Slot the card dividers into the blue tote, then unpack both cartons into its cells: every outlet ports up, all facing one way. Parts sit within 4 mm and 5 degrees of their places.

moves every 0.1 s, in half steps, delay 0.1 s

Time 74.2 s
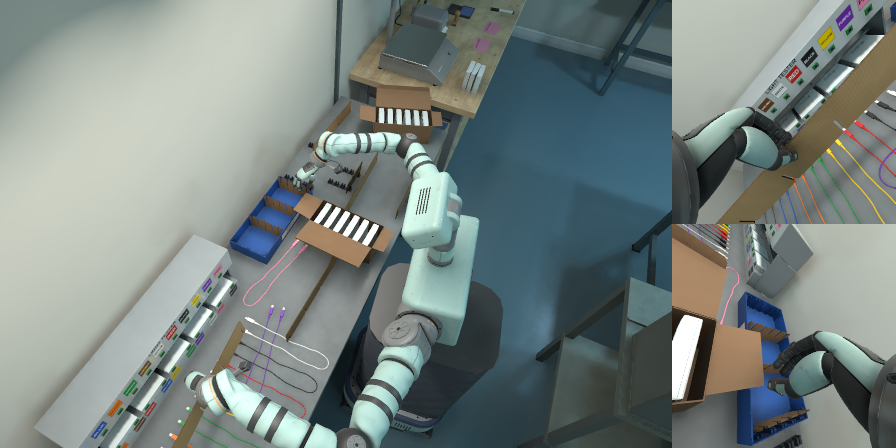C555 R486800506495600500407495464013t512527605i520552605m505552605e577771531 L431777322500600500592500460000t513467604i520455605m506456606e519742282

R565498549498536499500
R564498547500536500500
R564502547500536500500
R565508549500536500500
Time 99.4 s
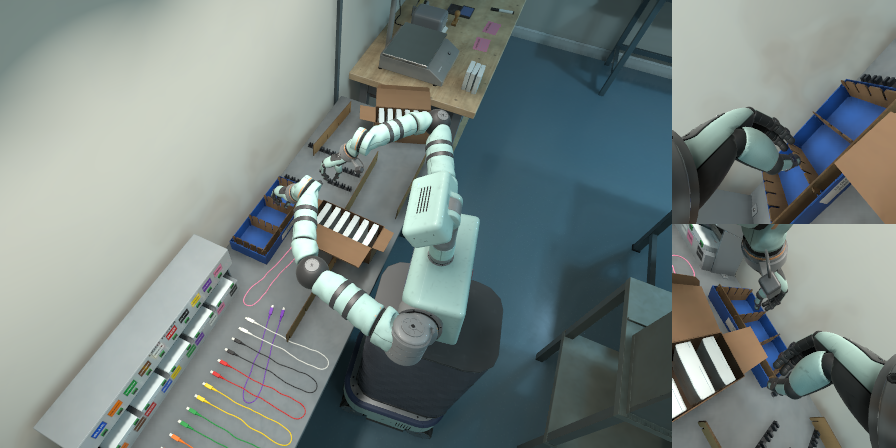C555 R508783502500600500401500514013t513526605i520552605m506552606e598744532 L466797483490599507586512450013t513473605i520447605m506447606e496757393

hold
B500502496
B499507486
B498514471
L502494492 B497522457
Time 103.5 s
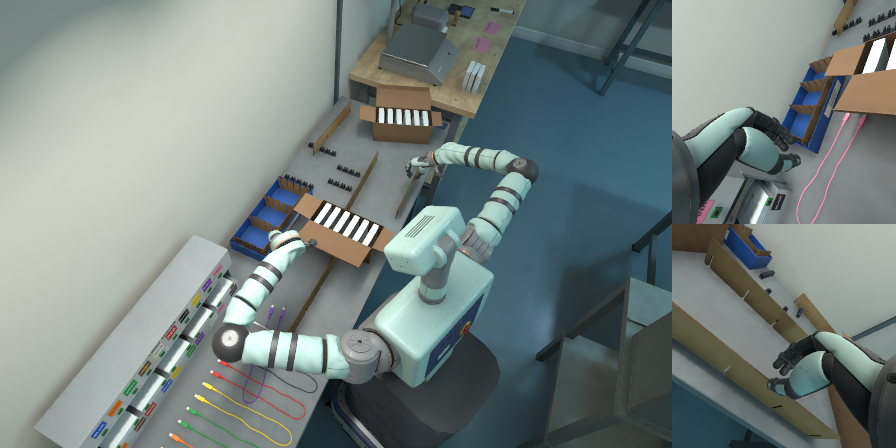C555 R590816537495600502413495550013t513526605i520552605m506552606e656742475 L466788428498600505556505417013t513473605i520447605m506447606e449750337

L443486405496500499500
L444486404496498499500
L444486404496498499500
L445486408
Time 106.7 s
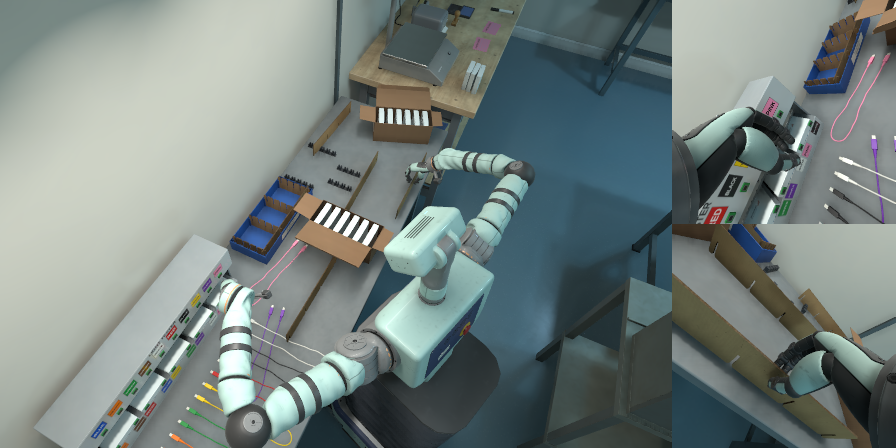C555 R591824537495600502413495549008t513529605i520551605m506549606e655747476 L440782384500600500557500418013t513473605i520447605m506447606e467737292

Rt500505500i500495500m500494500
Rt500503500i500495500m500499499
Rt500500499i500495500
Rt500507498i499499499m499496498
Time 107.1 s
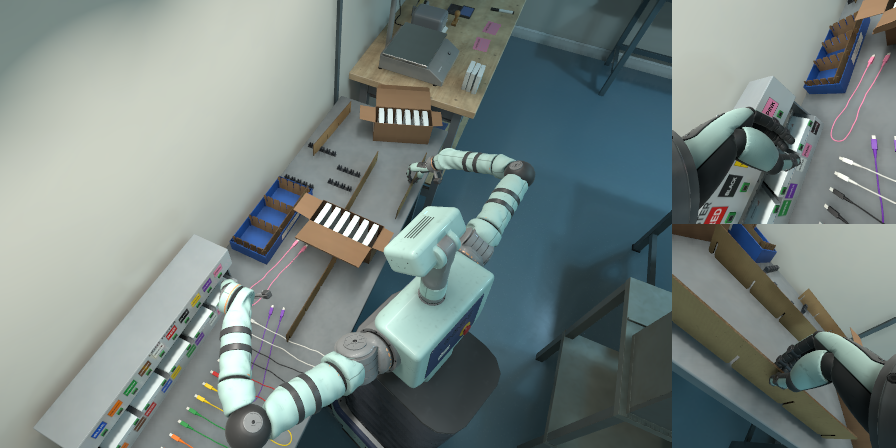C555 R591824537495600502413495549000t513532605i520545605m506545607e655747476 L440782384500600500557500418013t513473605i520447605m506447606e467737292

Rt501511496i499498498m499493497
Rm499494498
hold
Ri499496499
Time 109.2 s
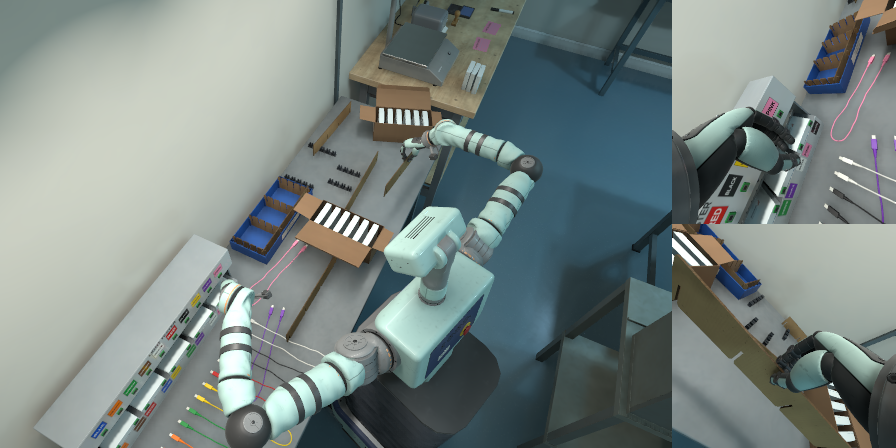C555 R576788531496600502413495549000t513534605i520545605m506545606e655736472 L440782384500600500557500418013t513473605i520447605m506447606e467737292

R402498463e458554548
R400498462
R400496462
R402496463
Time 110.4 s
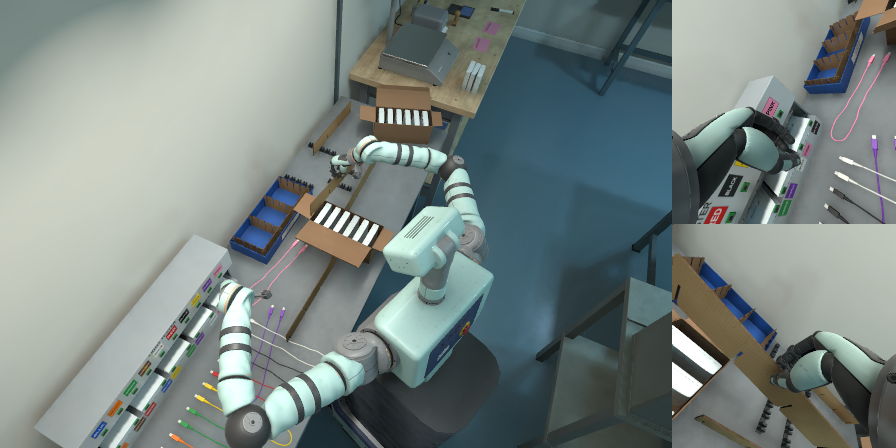C555 R511788508496600502413495549000t513534605i520545605m506545606e609760494 L440783384500600500557500418013t513473605i520447605m506447606e467737292

R404496463
R404496463
R406498466
R404498465
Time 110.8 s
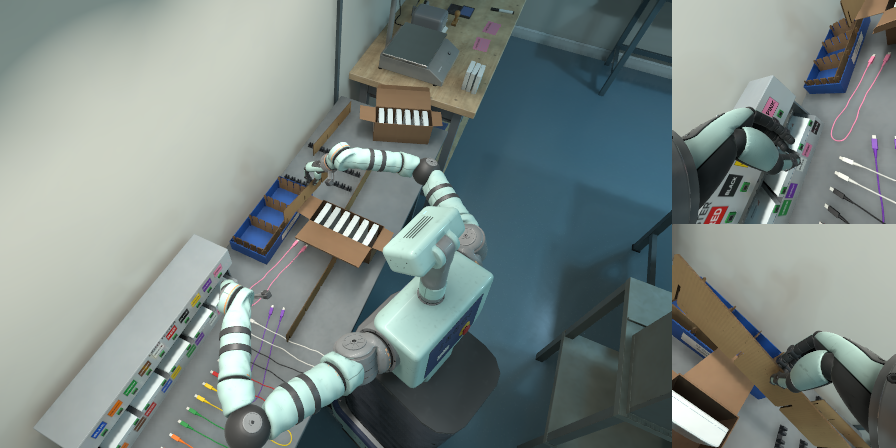C555 R489788500496600502413495549000t513534605i520545605m506545606e587761491 L440783384500600500557500418013t513473605i520447605m506447606e467737292

R404500463499502502500
R408502466
R419516471
R436530476
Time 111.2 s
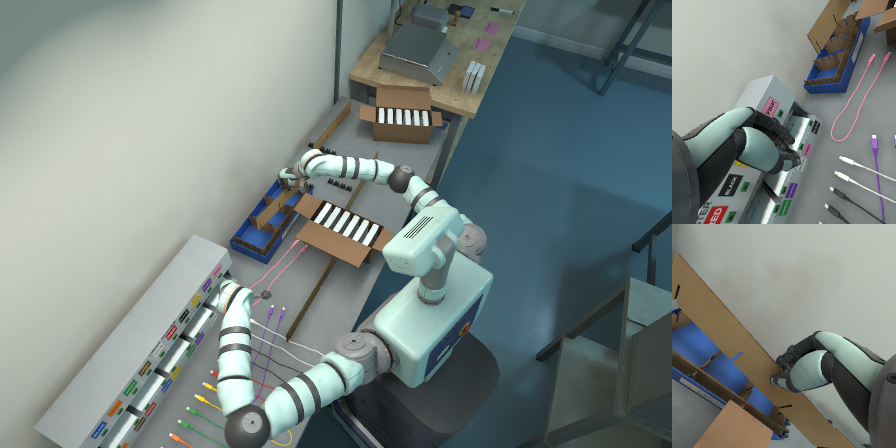C555 R468788492496600502413496550000t513534605i520545605m506545606e566760481 L440783384500600500557500418013t513473605i520447605m506447606e467737292

R464546488
R488556497
R501548502
R504532501
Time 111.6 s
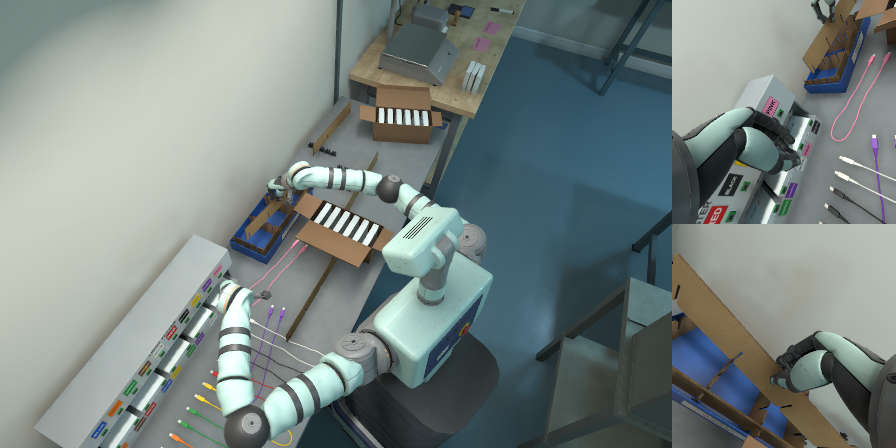C555 R460799489496600502414495550000t513534605i520545605m506545606e557764474 L440783384500600500557500418013t513473605i520447605m506447606e467737292

R504516499
R504504499t499509497m499496499
hold
hold
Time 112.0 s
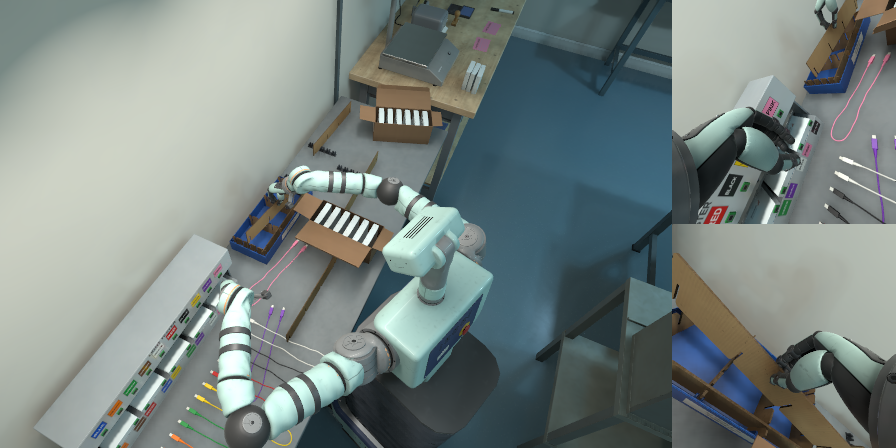C555 R460803489495600502414495550000t513534605i520545605m506545606e557767474 L440783384500600500557500418013t513473605i520447605m506447606e467737292

hold
hold
hold
R506498502
R508496502
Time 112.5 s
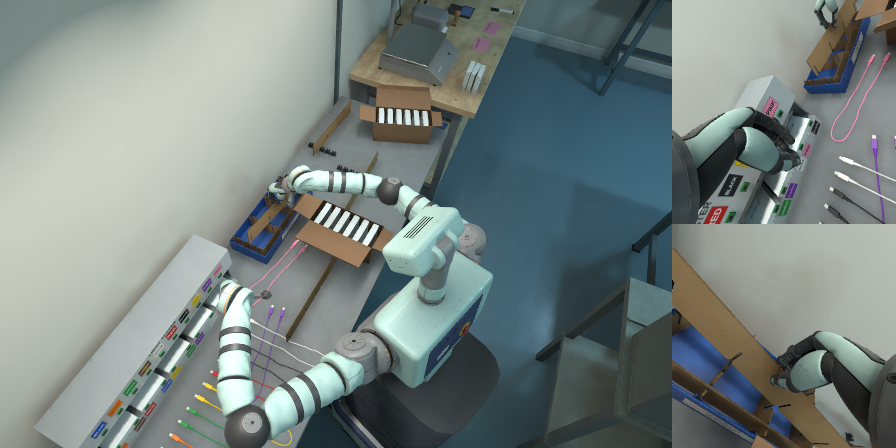C555 R460803489495600502414495550000t512534605i520545605m505545607e557767474 L440783384500600500557500418013t513473605i520447605m506447606e467737292

hold
hold
R503500497502498499500
R503504497506494500500
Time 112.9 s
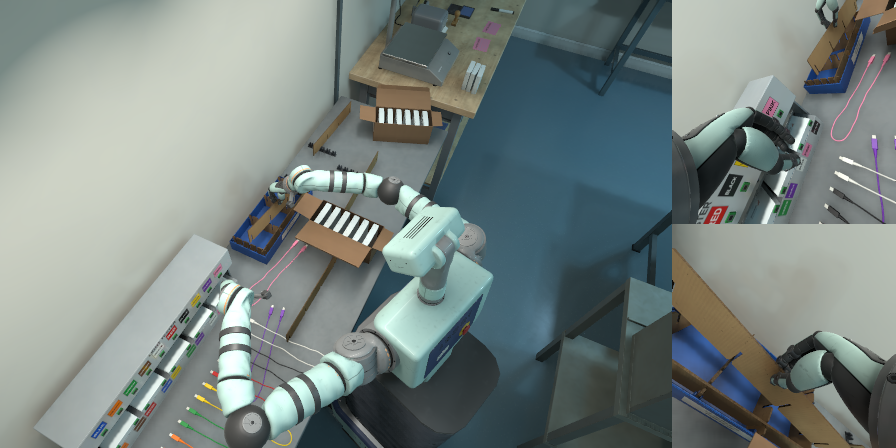C555 R461803489495600502413495550000t512534605i520545605m505545607e558767475 L440783384500600500557500418013t513473605i520447605m506447606e467737292

R503508497510492501500
R504510495510490501500
R504508495508492500500
R505504497506494500500
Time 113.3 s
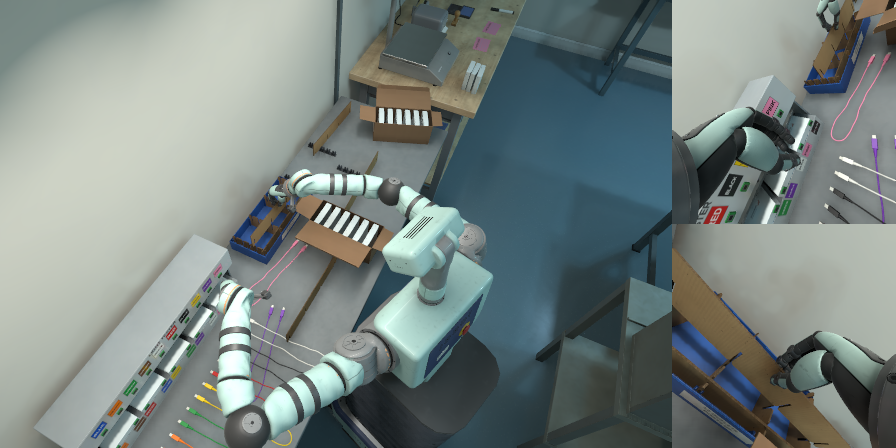C555 R460805489495599509411492544000t512534605i520545605m505545607e558768475 L440783384500600500557500418013t513473605i520447605m506447606e467737292

R504502499
hold
Rt500509497m500495497
hold
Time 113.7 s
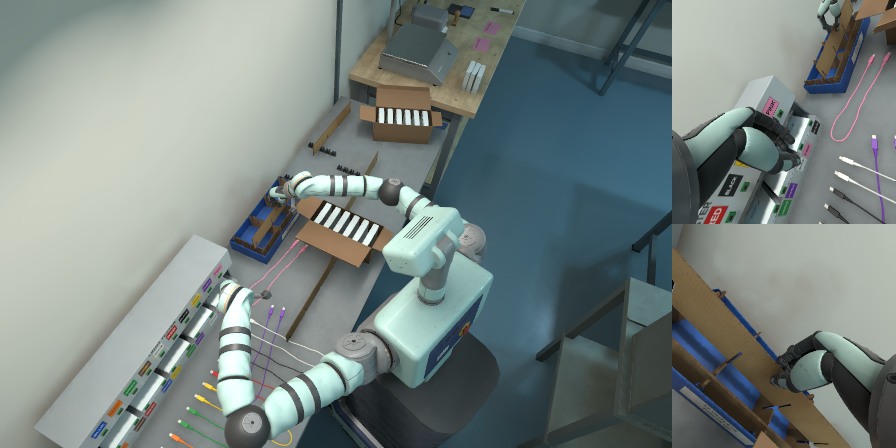C555 R461806489495599511410491542000t512534605i520545605m505545607e559769475 L440783384500600500557500418013t513473605i520447605m506447606e467737292

hold
R502502499501500502500
R502508499
R504512499
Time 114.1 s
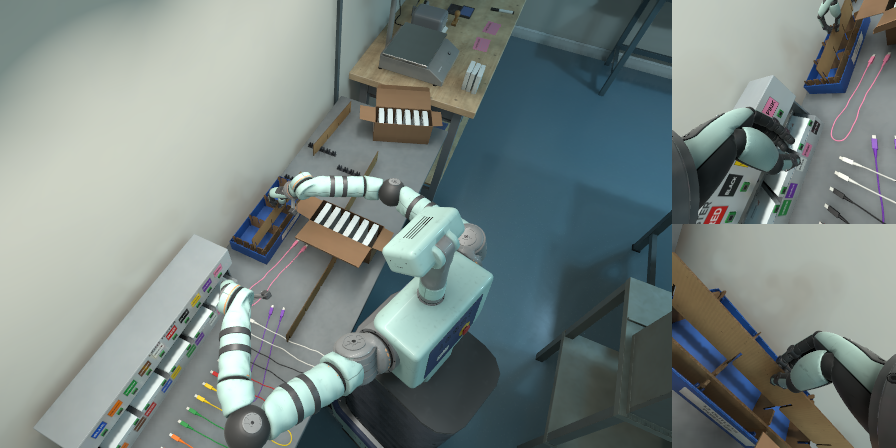C555 R460807489494599511410490542000t512534605i520545605m506545606e559769475 L440783384500600500557500418013t513473605i520447605m506447606e467737292

R504514499
R502514499
R502514499
R504514501
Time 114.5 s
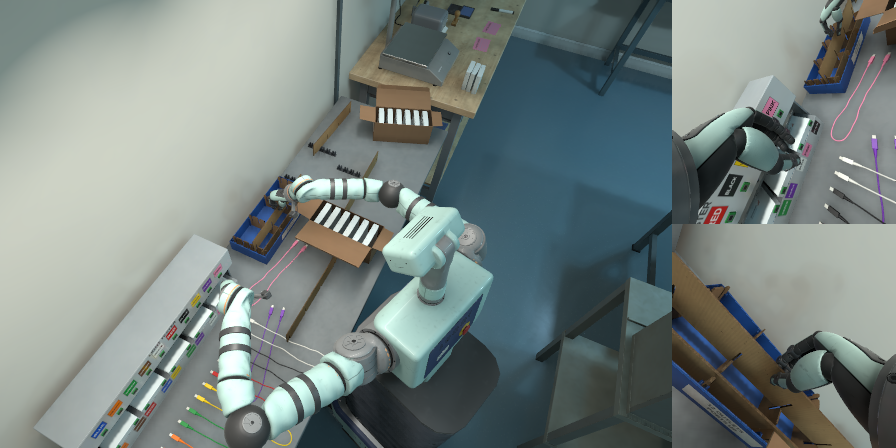C555 R460811489494599511410490542000t512534605i520545605m506545606e559771475 L440783384500600500557500418013t513473605i520447605m506447606e467737292

R504510501
R504504499
hold
hold
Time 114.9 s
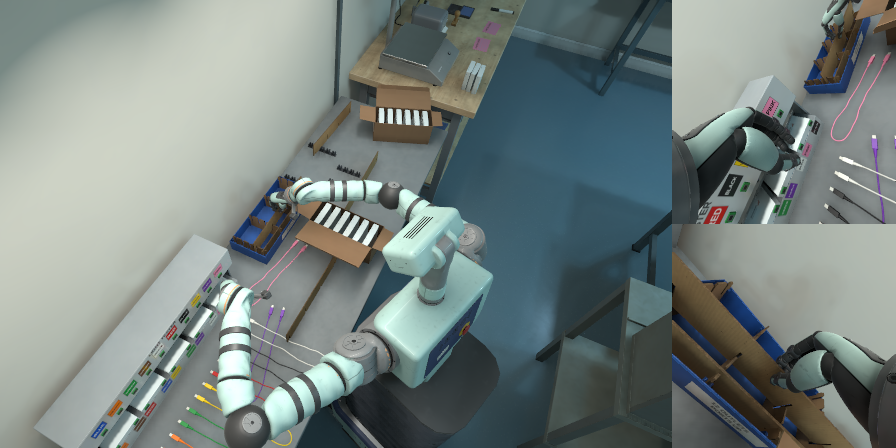C555 R461813489494599511410490542000t512534605i520545605m506545606e559773475 L440783384500600500557500418013t513473605i520447605m506447606e467737292

hold
R502496499
R501494498499500498500
R502496501498500499500
R504498501498500501500
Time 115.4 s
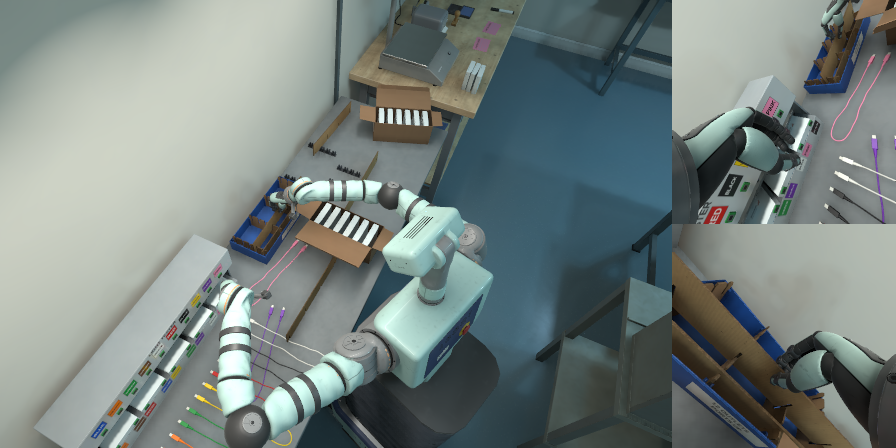C555 R460813488495599511410491542000t512534605i520545605m506545606e558772474 L440783384500600500557500418013t513473605i520447605m506447606e467737292

R506498502498500501500
R504498501498500501500e499494498
R504498501498500501500
hold
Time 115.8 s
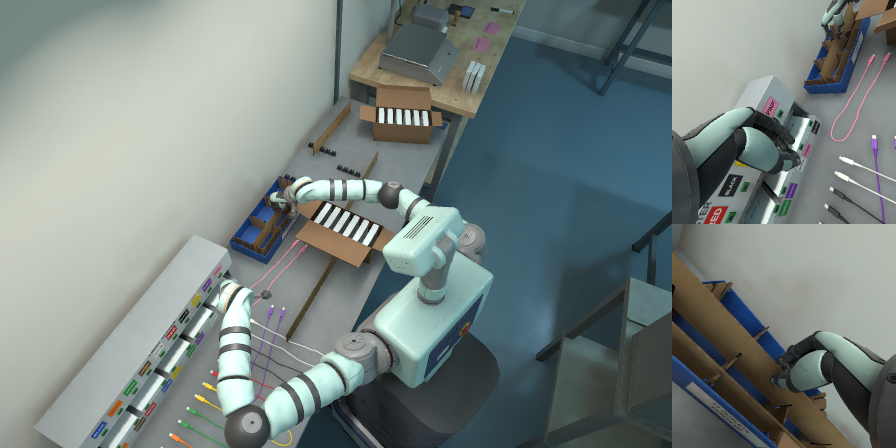C555 R460813489494599509410491542000t512534605i520545605m506545606e559772474 L440782384500600500557500418013t513473605i520447605m506447606e467737292

hold
hold
R504506499
R504514499498500501500t501509497
R504524499
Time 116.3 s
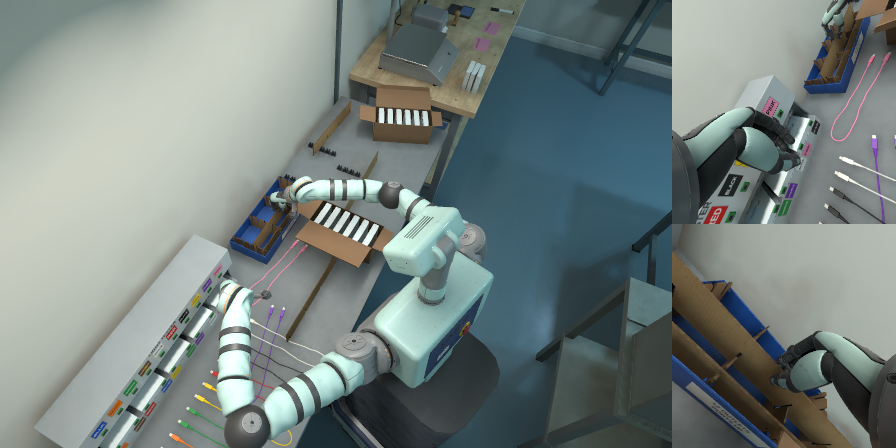C555 R460814489494599509410491542000t512534605i520545605m506545606e559772475 L440783384500600500557500418013t513473605i520447605m506447606e467736292

R504532499
R502528499
R502518499t501507498i499497499m500497499
R504508499t500502499i500499499m500499499
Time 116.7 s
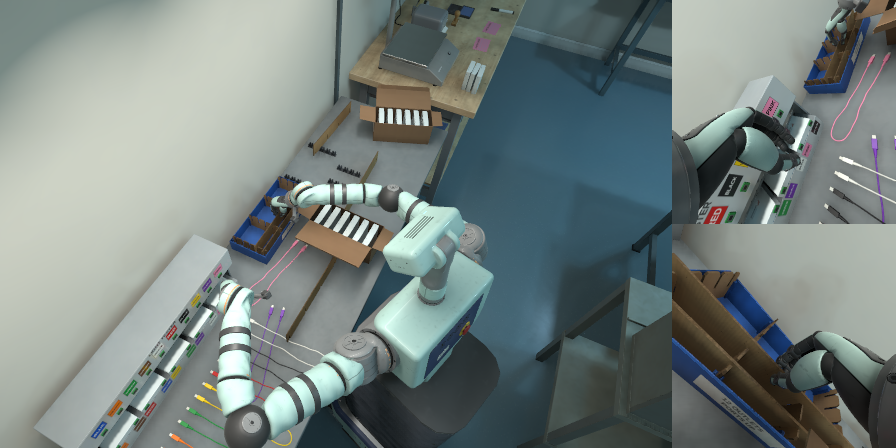C555 R460821489494600508410491542000t513533605i520545605m506545606e559776474 L440783384500600500557500418013t513473605i520447605m506447606e467736292

Rt500499500i500501500m500501500
Rt500499500i500501500m500501500
Rt500498500i500502500m500502500
Rt500498500i500503500m500503500
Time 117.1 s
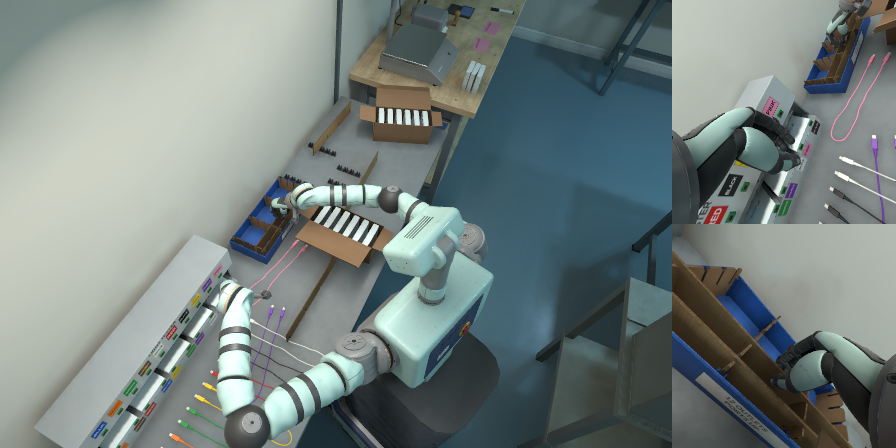C555 R461822489494600507410491542002t513532605i520546605m506546606e559776473 L440783384500600500557500418013t513473605i520447605m506447606e467736292

Rt500495500i500506500m500507500
Ri500505500m500506499
hold
Rm500501499
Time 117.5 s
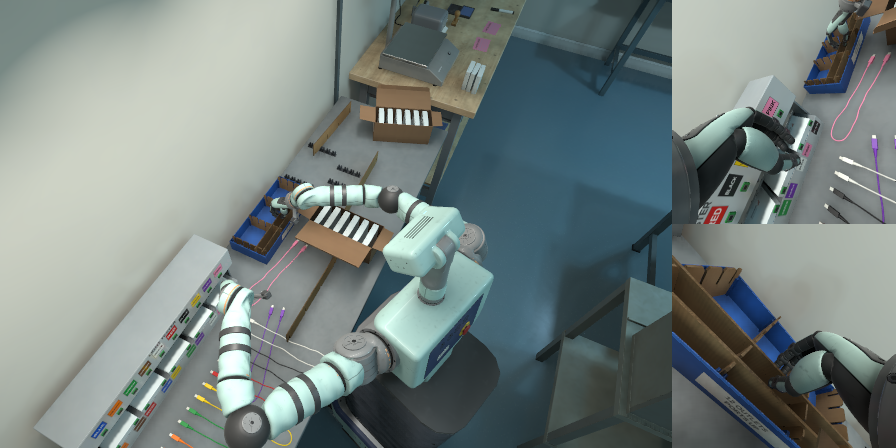C555 R461822489494600507410491542010t513528605i520551605m506551606e559776473 L440783384500600500557500418013t513473605i520447605m506447606e467736292

R502494499
R502484499
R506468502
R517446507
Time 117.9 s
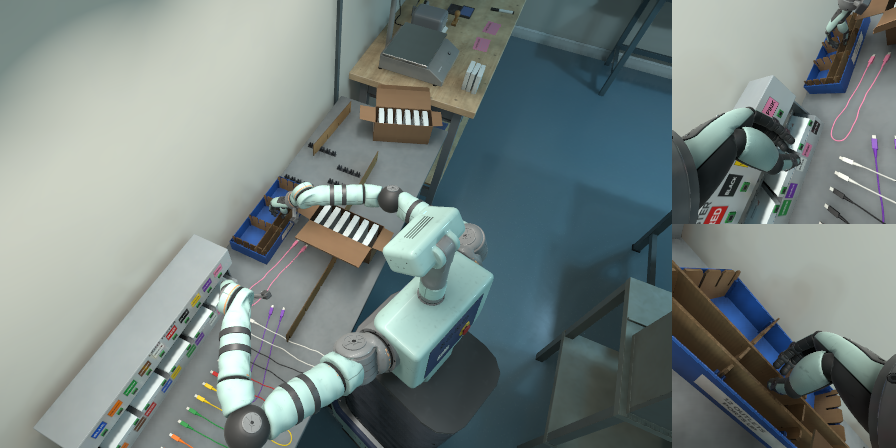C555 R460821489494600508410491542013t513527605i520552605m506553605e559776474 L440783384500600500557500418013t513473605i520447605m506447606e467736292

R529428514
R549422526498502499500
R567428537
R580448547e568476546
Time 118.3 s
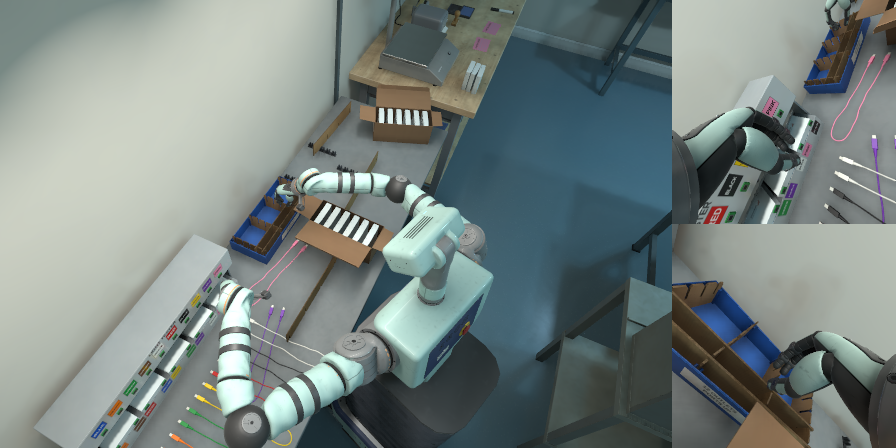C555 R466807492494600507410491543013t513527605i520552605m506552605e565770479 L440783384500600500557500418013t513473605i520447605m506447606e467736292

R591470552498502499500
R595486555
R597494556496502499500
R597498554
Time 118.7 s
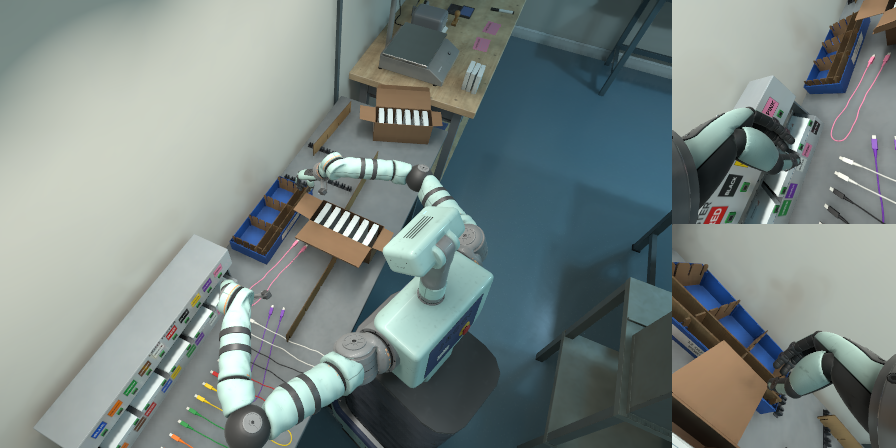C555 R487800505494600507411491544013t513527605i520552605m506552605e582767489 L440783384500600500557500418013t513473605i520447605m506447606e467737292

R597500556499502498500
R597502556497502497500
R595506553496502499500
R593514555498502499500
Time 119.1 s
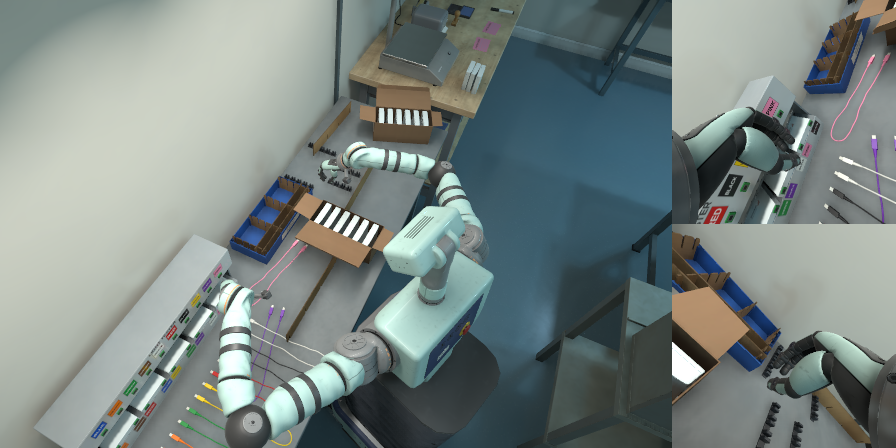C555 R508801517495600504411493546013t513527605i520552605m506552605e601767493 L440783384500600500557500418013t513473605i520447605m506447606e467737292

R589524552498502499500
R588536551498502499500
R584544548498502499500
R576546542498502499500
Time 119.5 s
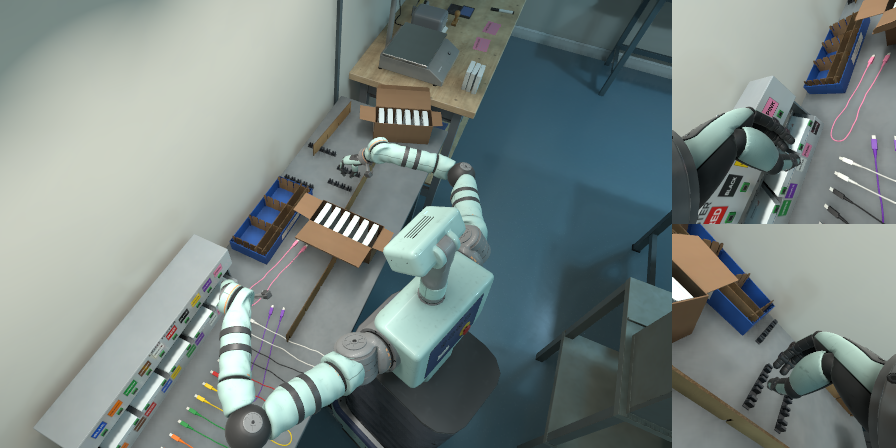C555 R527808529495600503412494547013t513527605i520552605m506552605e618767493 L440782384500600500557500418013t513473605i520447605m506447606e467737292

R565540537
R547528525
R531516517500502500500
R515508506
